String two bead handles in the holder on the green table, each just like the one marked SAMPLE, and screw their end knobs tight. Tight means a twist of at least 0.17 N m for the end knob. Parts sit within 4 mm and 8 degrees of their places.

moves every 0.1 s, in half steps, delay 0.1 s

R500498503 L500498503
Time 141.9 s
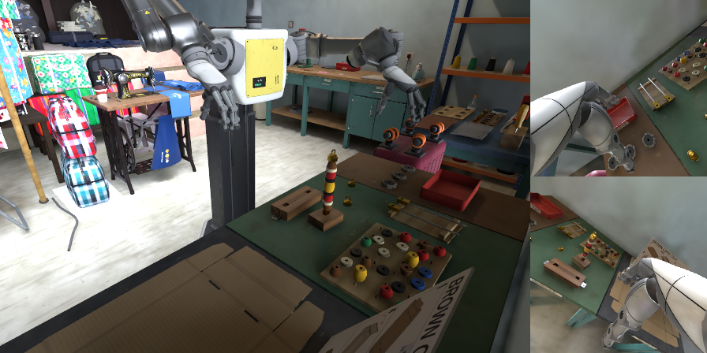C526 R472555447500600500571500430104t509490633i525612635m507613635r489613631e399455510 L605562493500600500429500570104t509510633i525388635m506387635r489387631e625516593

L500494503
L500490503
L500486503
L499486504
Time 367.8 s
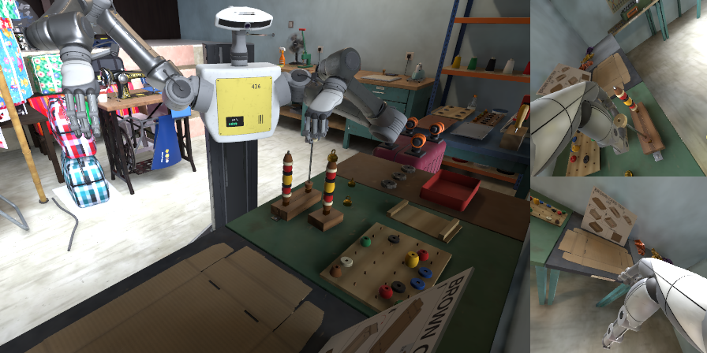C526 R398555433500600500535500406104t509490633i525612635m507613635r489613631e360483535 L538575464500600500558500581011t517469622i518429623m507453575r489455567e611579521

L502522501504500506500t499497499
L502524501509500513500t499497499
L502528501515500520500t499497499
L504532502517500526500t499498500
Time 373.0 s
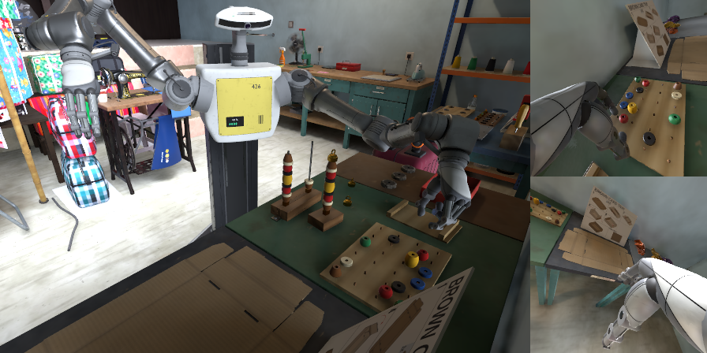C526 R399555433500600500535500406104t509490633i525612635m507613635r489613631e360483535 L599603406463593499495499600022t515476622i517422623m507453580r489457571e603584513

L505530467497488496500
L502520487499492497500
hold
L498502499498498499500
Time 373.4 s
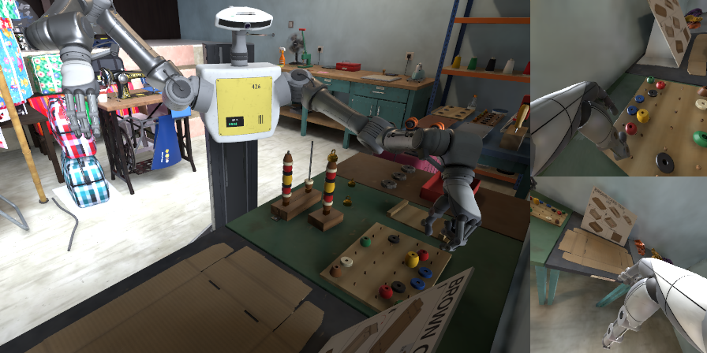C526 R398555433500600500535500406104t509490633i525612635m507613635r489613631e360483535 L601610395465593495483499599022t515476622i517422623m507453580r489457571e598583507

hold
L499498502
hold
hold
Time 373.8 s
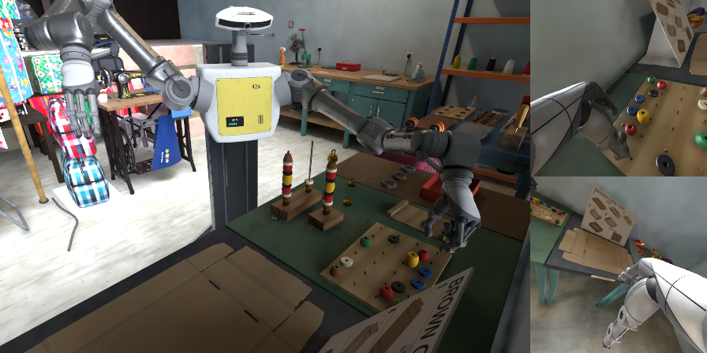C526 R398555433500600500535500406104t509490633i525612635m507613635r489613631e360483535 L601610395465593494483500598022t515476622i517422623m507453580r489457571e598584507

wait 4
L493500501
L485506499
L479520499
L476530499500502500500
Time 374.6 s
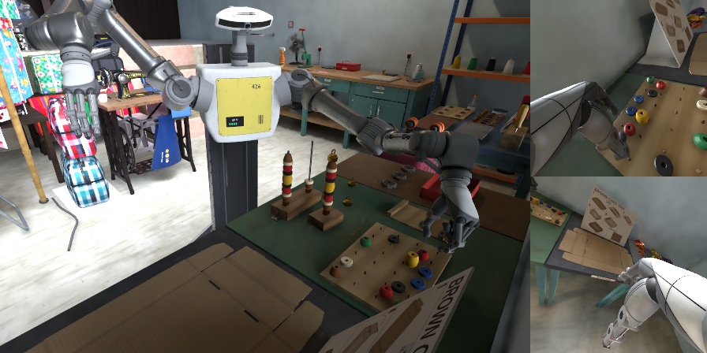C526 R398555433500600500535500406104t509490633i525612635m507613635r489613631e360483535 L599611395465593494483500598022t515476622i517422623m507453580r489457571e597584507

L484536501
L495532502
L499526502
L499518502
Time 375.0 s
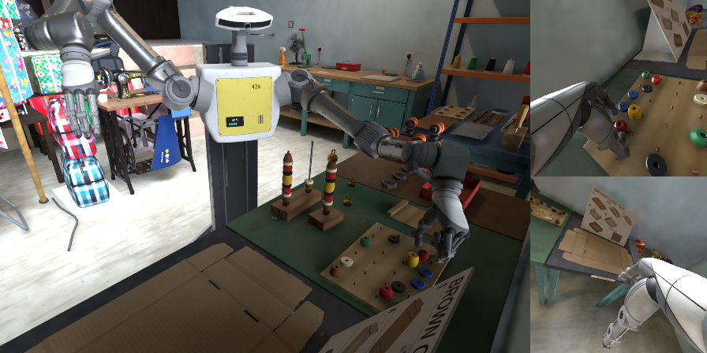C526 R398555433500600500535500406104t509490633i525612635m507613635r489613631e360483535 L596618394465594494483500599022t515476622i517422623m507453580r489457571e596588508

L500510504
hold
L501498503
hold
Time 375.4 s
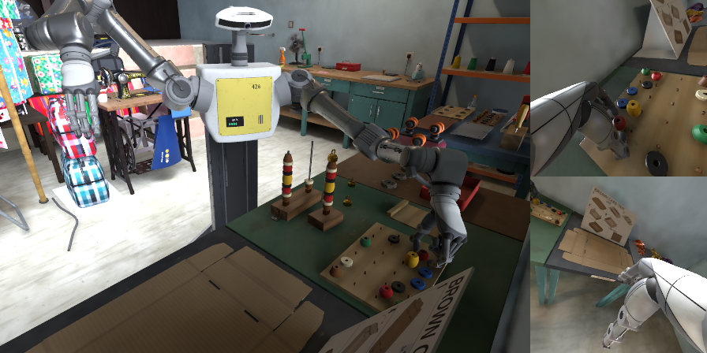C526 R398555433500600500535500406104t509490633i525612635m507613635r489613631e360483535 L596620394465593494483500599022t515476622i517422623m507453580r489457571e595590508

Lt500498500i500501500
Lt501495500i501505500
Lt501495500
Lt501495500i501505500
Lt501495500i500504500
Lt501495500i500504500
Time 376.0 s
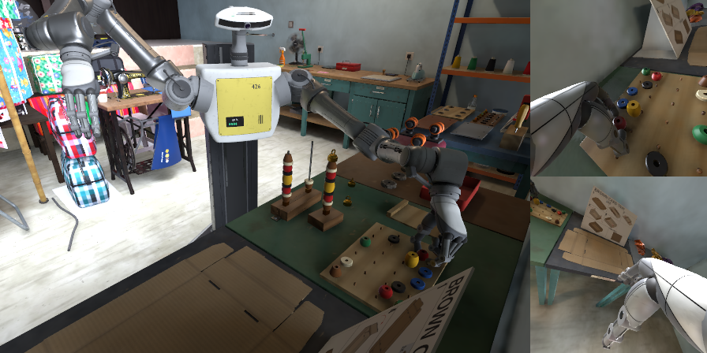C526 R398555433500600500535500406104t509490633i525612635m507613635r489613631e360483535 L596621394465593494483500599016t516472622i518427623m507453580r489457571e595590508

Lt501495500i500504500
Lt500498499i500502499
Lt500496498i501504498m500500498r500500498
Lt500494497i501507497m500500496r500500497
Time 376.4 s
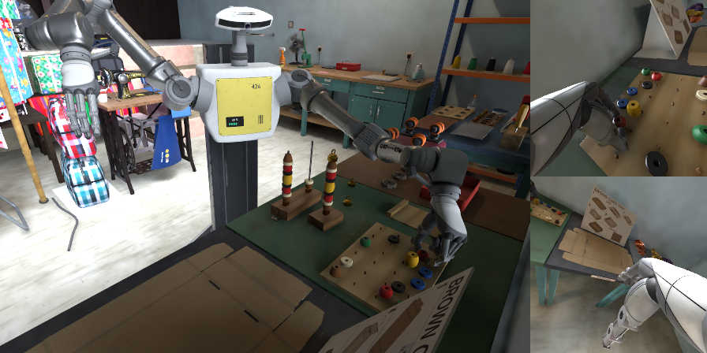C526 R398555433500600500535500406104t509490633i525612635m507613635r489613631e360483535 L596620394465593494483500599011t517468622i518429624m507453580r489457571e595590508

L501496503t500494498i501506498r500500497
L501484503t500494499i501506498m500500497r500500497
L501470503t500494499m500500497r500500497
L497454505499504502500t500494499m500500497r500500497
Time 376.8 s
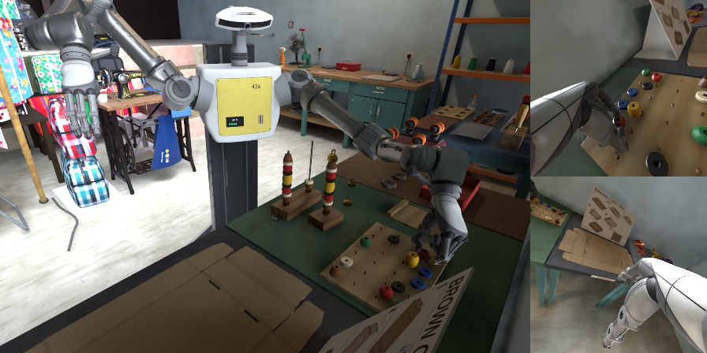C526 R398555433500600500535500406104t509490633i525612635m507613635r489613631e360483535 L596619394465593494483500599010t517468622i518430623m507453576r489457567e595589508

L494442508499508502500t500494498i501506498m500500497r500500497
L487424518500514500500t500494498m500500497r500499497
L478412532500520500500
L467406546500524500500t500494499m500500497r500499498
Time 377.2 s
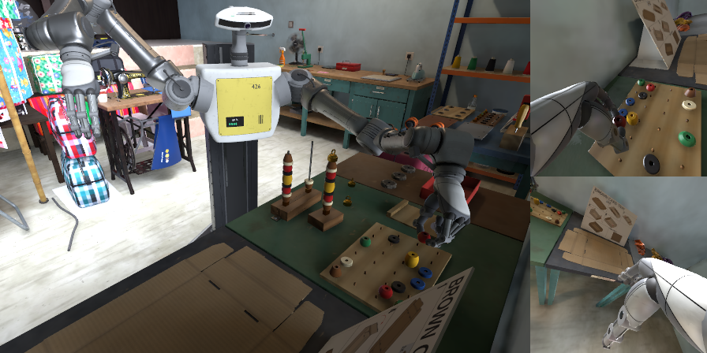C526 R398555433500600500535500406104t509490633i525612635m507613635r489613631e360483535 L594606397465593496490500600010t517468622i518430623m507453572r489456563e597585507

L458408555502524501500
L452414563502524501500t500494499m500499497r500499498
L450420567502524501500
L446428572502524501500
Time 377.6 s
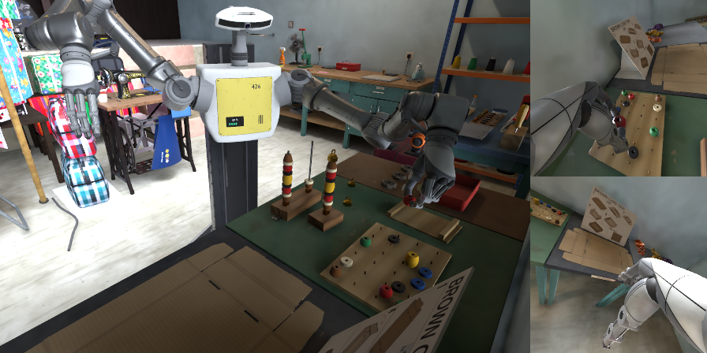C526 R398555433500600500535500406104t509490633i525612635m507613635r489613631e360483535 L585588408465594502507501600010t517468622i518430623m507452569r489455561e602580511

L445430573501524503500t500494498m500499499r500499499
L441436576501526503500
L440440578501526503500
L436446582504524502500
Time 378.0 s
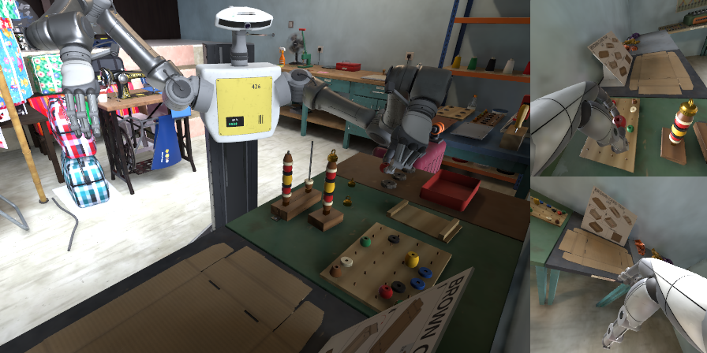C526 R398555433500600500535500406104t509490633i525612635m507613635r489613631e360483535 L573575423466594507523501597011t517467622i518430623m507451567r489454560e607578515

L435452584504524502500
L434460586502526501500
L432468587501526503500
L431480589503524504500
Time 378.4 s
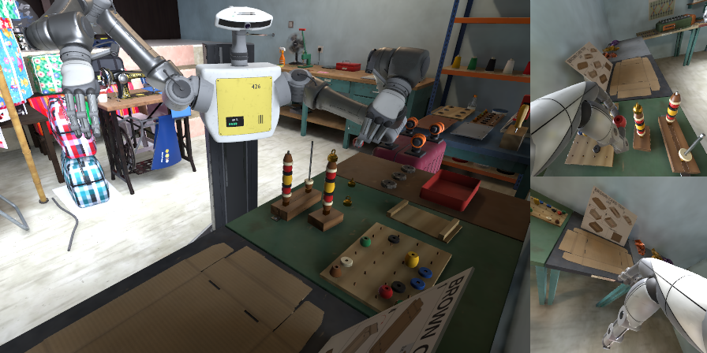C526 R398555433500600500535500406104t509490633i525612635m507613635r489613631e360483535 L562566438468594512537501593011t517467622i518430623m507451567r489454560e609577518

L430492586504524502500
L434508577502522501500
L441518567502520501500
L458522546503516504500
